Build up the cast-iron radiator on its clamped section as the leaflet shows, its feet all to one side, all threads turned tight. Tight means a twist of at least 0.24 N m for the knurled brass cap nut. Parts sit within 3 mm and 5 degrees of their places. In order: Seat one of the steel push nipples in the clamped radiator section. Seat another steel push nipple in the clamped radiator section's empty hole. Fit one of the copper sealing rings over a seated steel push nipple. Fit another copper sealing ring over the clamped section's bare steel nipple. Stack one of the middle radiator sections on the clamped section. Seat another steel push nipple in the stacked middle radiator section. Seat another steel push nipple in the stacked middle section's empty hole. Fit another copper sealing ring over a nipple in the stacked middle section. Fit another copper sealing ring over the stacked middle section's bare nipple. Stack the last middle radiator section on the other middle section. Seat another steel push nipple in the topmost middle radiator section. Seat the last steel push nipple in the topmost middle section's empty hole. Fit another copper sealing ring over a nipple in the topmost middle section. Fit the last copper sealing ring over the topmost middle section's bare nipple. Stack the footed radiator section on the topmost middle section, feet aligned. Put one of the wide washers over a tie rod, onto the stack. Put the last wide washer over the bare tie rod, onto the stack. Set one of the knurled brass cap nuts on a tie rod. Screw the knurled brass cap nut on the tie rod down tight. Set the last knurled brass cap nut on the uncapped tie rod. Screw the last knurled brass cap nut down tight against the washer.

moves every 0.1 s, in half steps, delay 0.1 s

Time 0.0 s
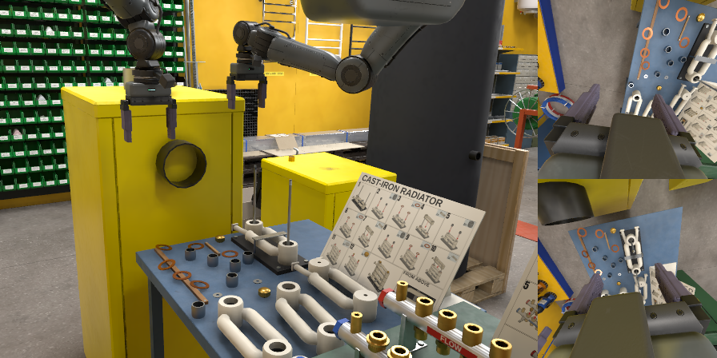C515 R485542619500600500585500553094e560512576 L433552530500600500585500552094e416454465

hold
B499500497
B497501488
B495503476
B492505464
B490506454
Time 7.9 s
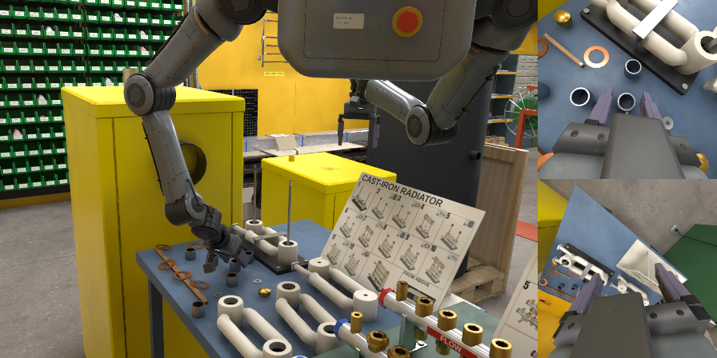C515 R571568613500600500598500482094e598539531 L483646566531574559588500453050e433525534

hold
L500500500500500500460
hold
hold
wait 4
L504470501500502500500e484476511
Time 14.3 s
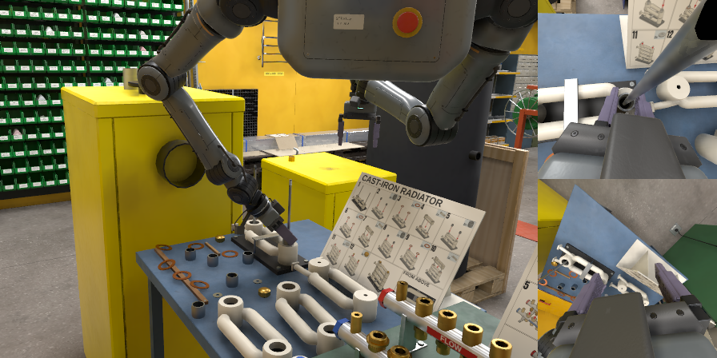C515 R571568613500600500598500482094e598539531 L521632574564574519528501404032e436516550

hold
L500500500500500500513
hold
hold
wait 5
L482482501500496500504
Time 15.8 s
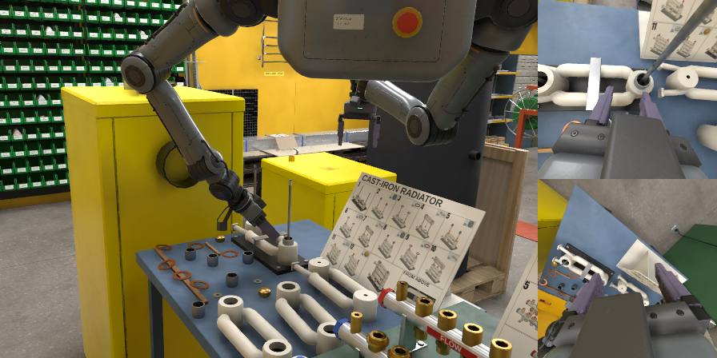C515 R571568613500600500598500482094e598539531 L505629577561574528541501409049e428511545

L431528515500482500500
L463532508500490500500
L487522504500494500500
L496508501
hold
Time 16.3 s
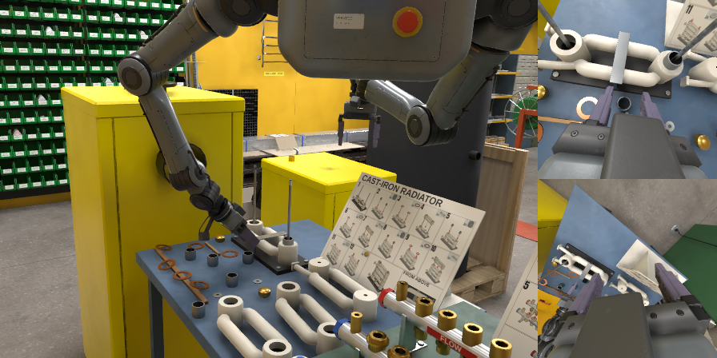C515 R571568613500600500598500482094e598539531 L492636580557574535553500415049e427513541

hold
hold
L500518500
L498536501
L502540499
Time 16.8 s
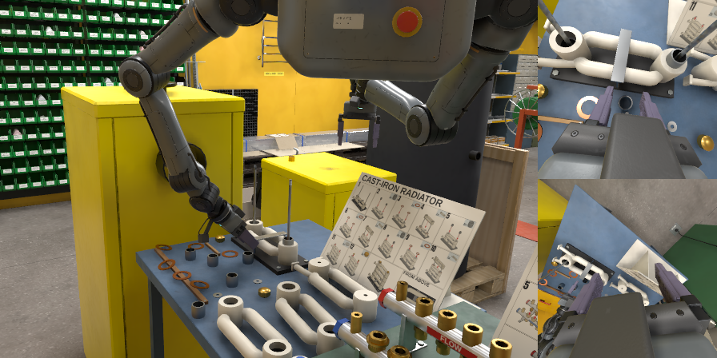C515 R571568613500600500598500482094e598539531 L492638580557574535553500415049e428514541

L500534500
L498526499
L500520500
L500512500
hold
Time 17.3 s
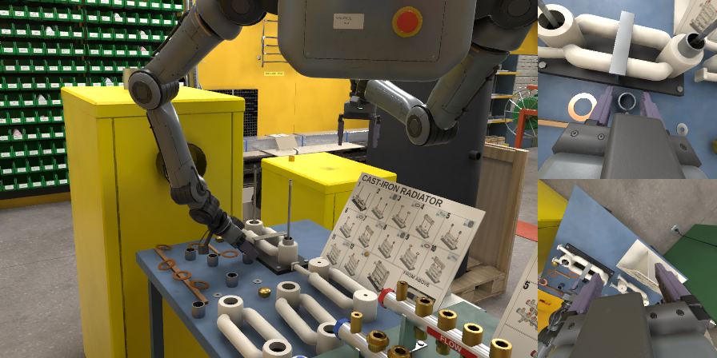C515 R571568613500600500598500482094e598539531 L492646580557574535553500415049e433521541

hold
L500500500500502500460
L500500500500502500460
L500500500500500500460
hold
L500500500500500500467
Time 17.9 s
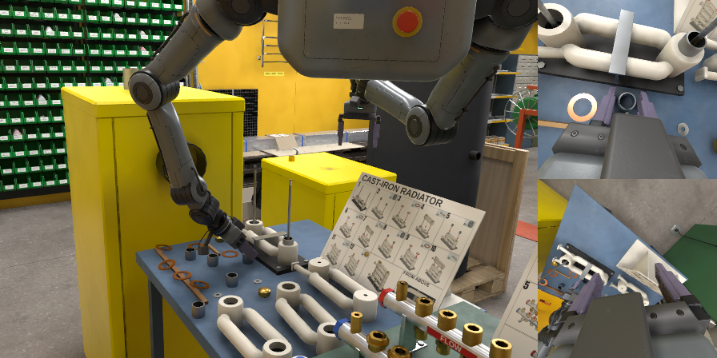C515 R571568613500600500598500482094e598539531 L492646580557574535552500415033e434522541

hold
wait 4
L500470500
L501438502
L498420507e456434506
L501412510
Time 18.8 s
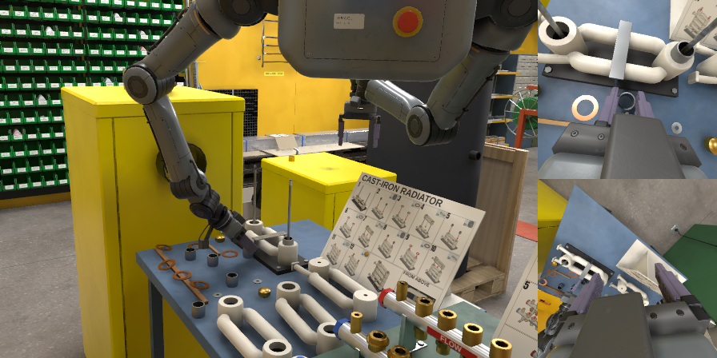C515 R571568613500600500598500482094e598539531 L492640580557575535552501415032e429516541

L504408522
L503406532
L505404542
L505404546
L505404548
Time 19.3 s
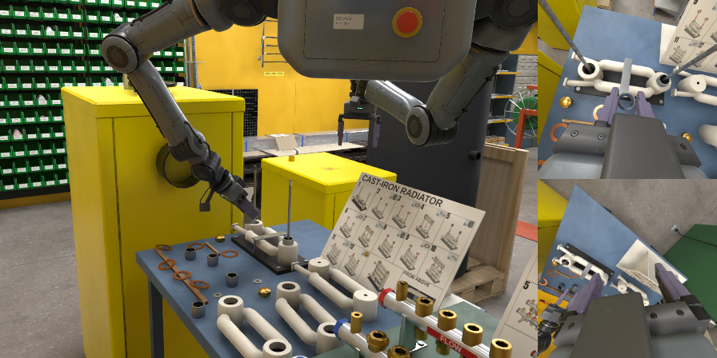C515 R571568613500600500598500482094e598539531 L492614587557574535552501415032e418498539

L505404548
L506408552
L506412559
L506416567500498500500e498470509
L505422569
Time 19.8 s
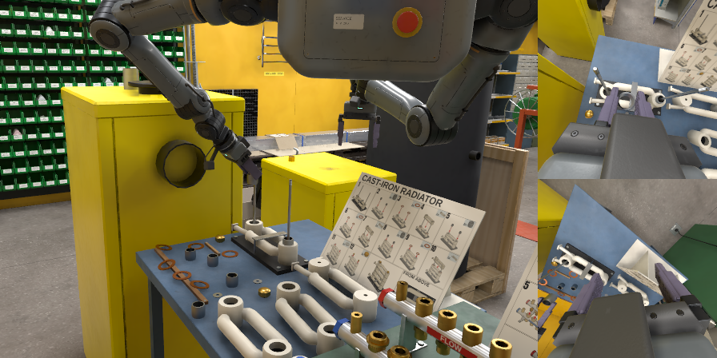C515 R571568613500600500598500482094e598539531 L494588601557574535552500415032e414486536

L506436565
L505456555
L504492538
L503524520
L502524506
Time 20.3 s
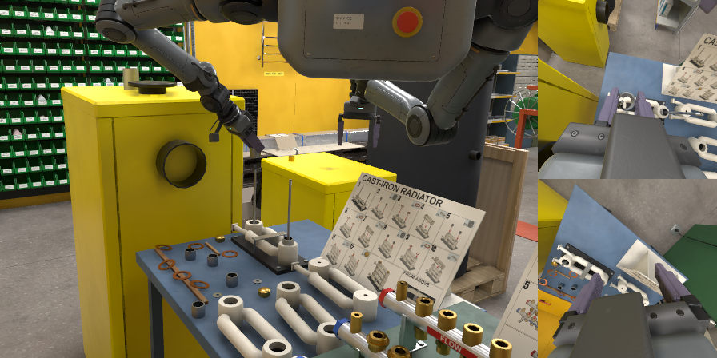C515 R571568613500600500598500482094e598539531 L495574617556575535553500415032e416483541

hold
hold
hold
L498534499
L498568499500502500500
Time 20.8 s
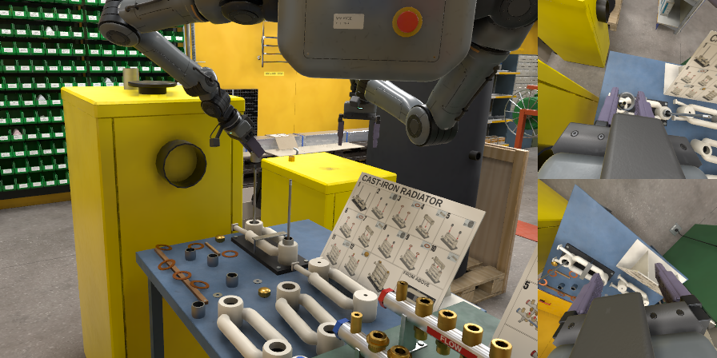C515 R571568613500600500598500482094e598539531 L495577618556574536553501415032e416484542

L500588500
L498598501e531544531
L500602500e535548530
L500602500e541558528
L499602498e543560521
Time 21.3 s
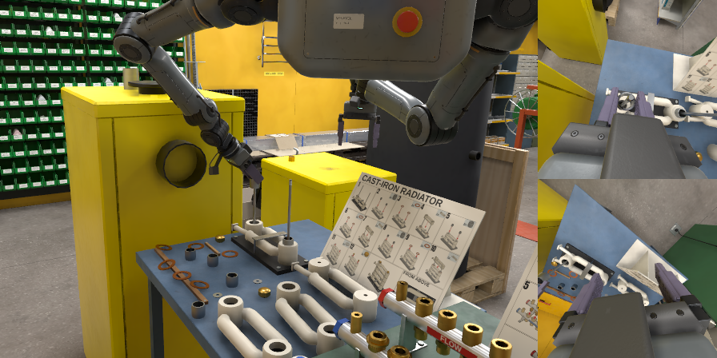C515 R571568613500600500598500482094e598539531 L495601618557574535552500414032e424495550

L498596501e547564518
L498580501e541554512
L499560498
L498532499
hold
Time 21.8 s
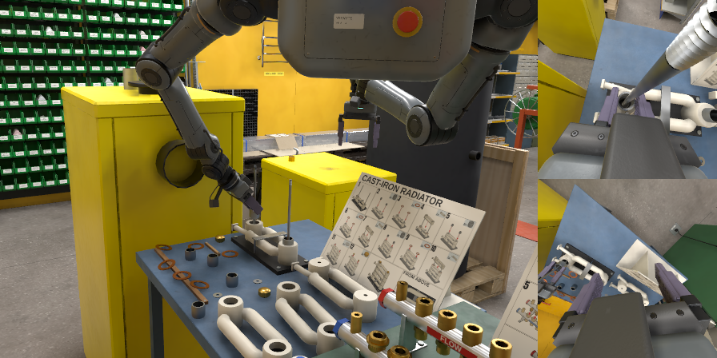C515 R571568613500600500598500482094e598539531 L495625618557574535552500415032e435511554

hold
hold
L502500499
hold
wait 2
L501502502
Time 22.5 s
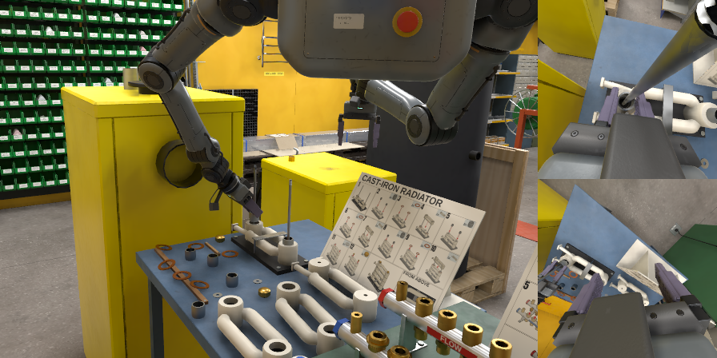C515 R571568613500600500598500482094e598539531 L495627618557574535552501415032e436512554

L502504501
L502506499
L500508500502498499500
L498510501
L500510500
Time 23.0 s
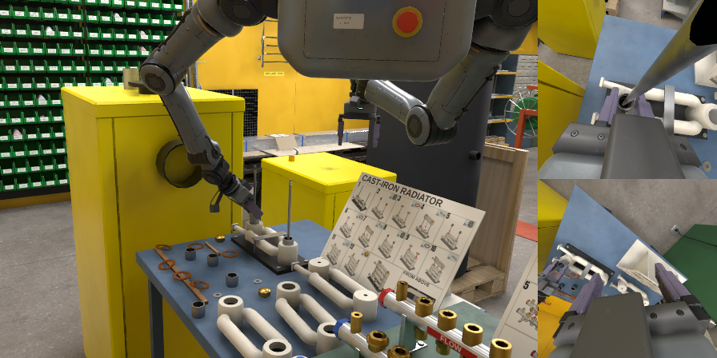C515 R571568613500600500598500482094e598539531 L495628618557574536553501415032e437513554

L500508500
L500508500
L500510500
L500510500
L500508500
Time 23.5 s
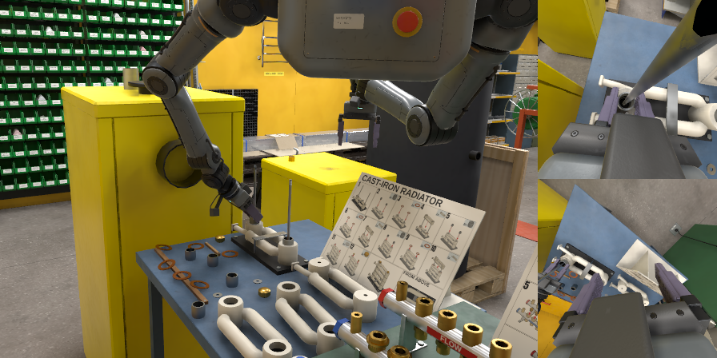C515 R571568613500600500598500482094e598539531 L495631618557574536553501415032e438515553

hold
hold
L500500500500500500513
hold
hold
hold
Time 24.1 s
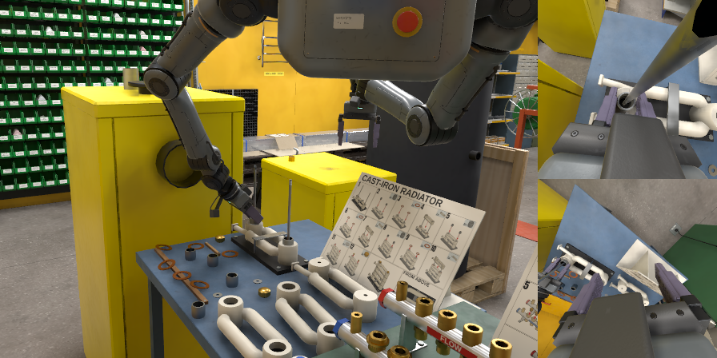C515 R571568613500600500598500482094e598539531 L495632618557574536553501415043e439516553

hold
hold
L486484494500500500521
L468470488500498500500
L440484486498492501500
L425508484498488499500
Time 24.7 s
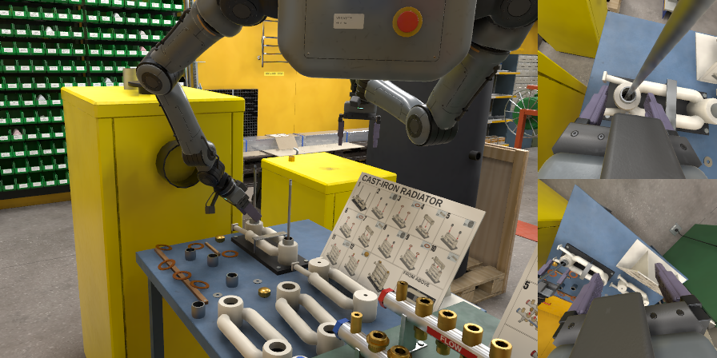C515 R571568613500600500598500482094e598539531 L490628616556574537554501416066e435513552

L414522480499486498500
L406526483500484500500e487508477
L403526481500484500500
L406524483500484500500
L409526480500484500500
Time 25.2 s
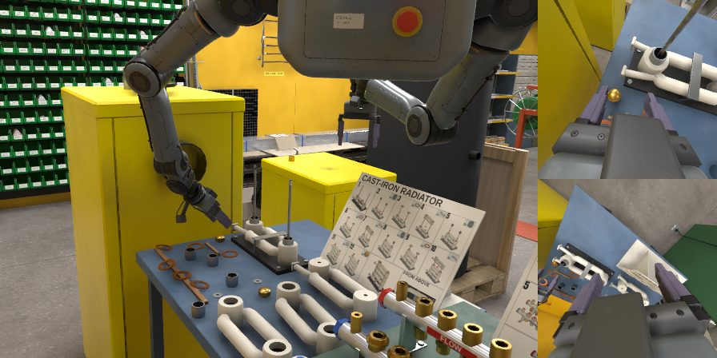C515 R571568613500600500598500482094e598538531 L465634611551574544566500424066e430513545

L417526484500486500500
L443532489500490500500
L469534494
L491522496500498500500
hold
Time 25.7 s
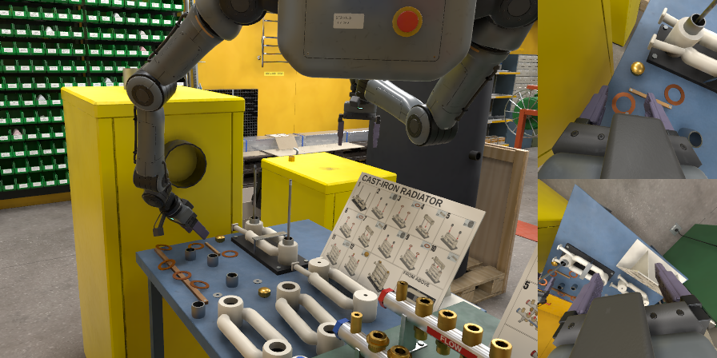C515 R571568613500600500598500482094e598538531 L449642607547574548572499431066e432522539

L497500503
hold
hold
L502500499
hold
hold
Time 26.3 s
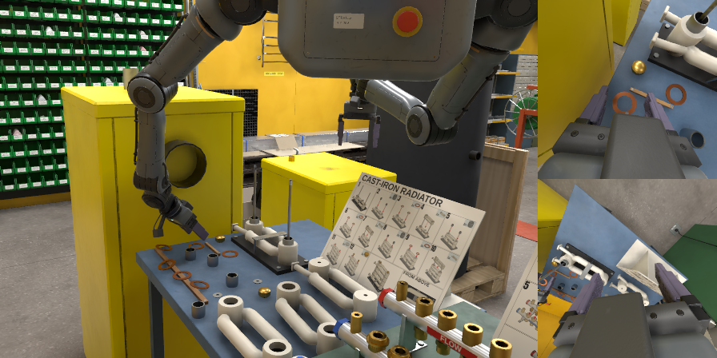C515 R571568613500600500598500482094e598538531 L449642608546574548572500431066e433523539

L500520500
L499538498501498502500
L505536496
L502522499
L496514501
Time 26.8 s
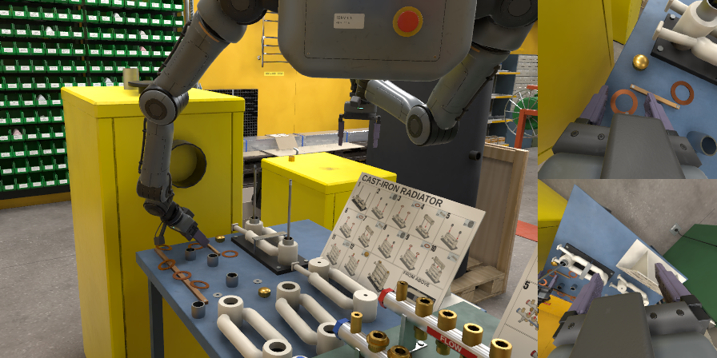C515 R571568613500600500598500482094e598538531 L449649607546574549573500432066e440529538

L498510499
hold
hold
L502502499500500500482
hold
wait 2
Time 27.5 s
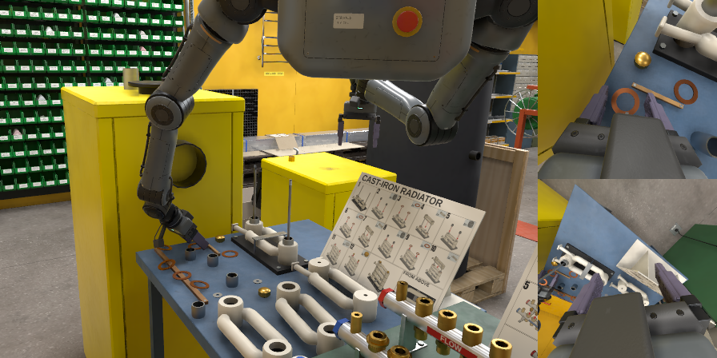C515 R571568613500600500598500482094e598538531 L449650607546574549573500432065e443533538

hold
L500502500500500500496
hold
R500500500
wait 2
L508474500500502500500
L519446495500504500500e424420517
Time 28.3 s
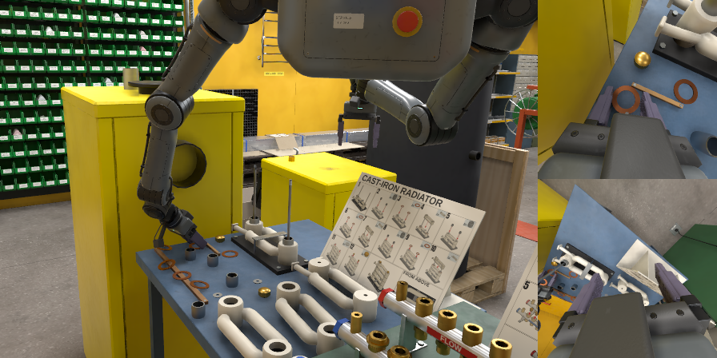C515 R571568613500600500598500482094e598538531 L449650607546574549573500431050e443532538

L540428487502508499500e424406517
L563428472499514498500
L573428465499516498500
L571428466500516500500
L571430466500516500500
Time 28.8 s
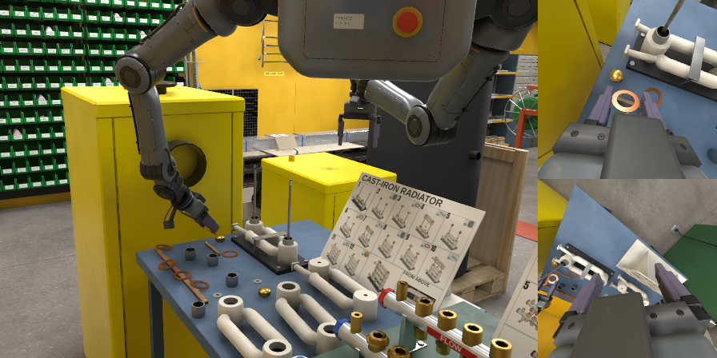C515 R571568613500600500598500482094e598539531 L461632602549574545567501426050e425510540

L574432467499516498500
L574432469499516498500
L572430469500516500500
L572430468500516500500
L572432468499516498500
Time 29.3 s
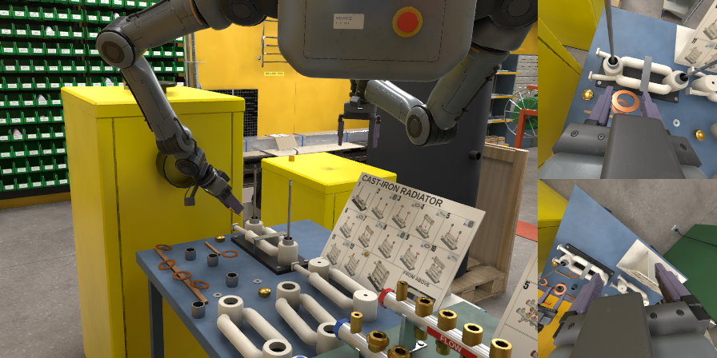C515 R571568613500600500598500482094e598539531 L481613593555575537555501417050e417496537

L572432468499516498500
L572430468500516500500e493474498
L574430467498516501500e494474502
L572432469500514500500
L572432468500514500500
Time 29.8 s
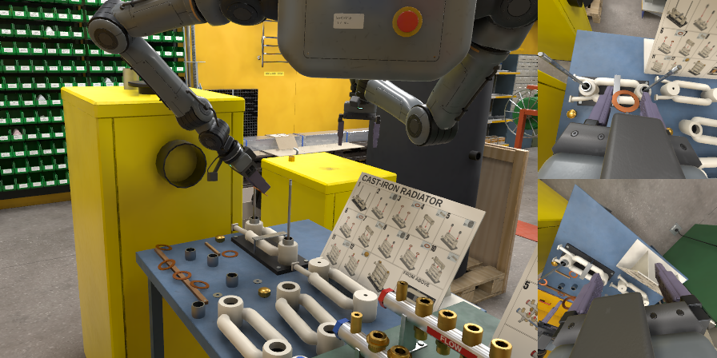C515 R571568613500600500598500482094e598539531 L501593583560575528542501409050e414488535

L569434466499516498500
L563446472499514498500
L552466477500510500500
L538500481498508501500
L522528490
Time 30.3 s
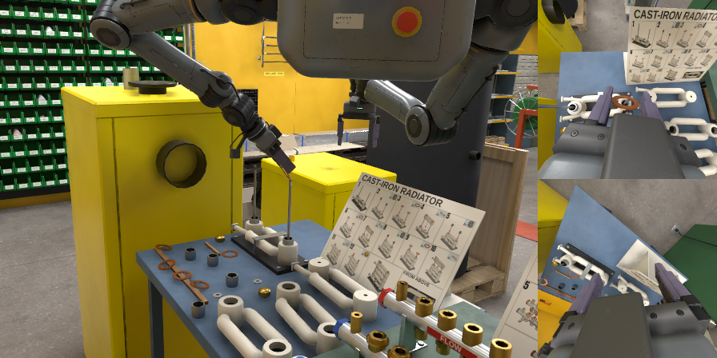C515 R571568613500600500598500482094e598539531 L518578576563575521531501405050e414486537

L506524498499502498500
hold
hold
hold
L498476499
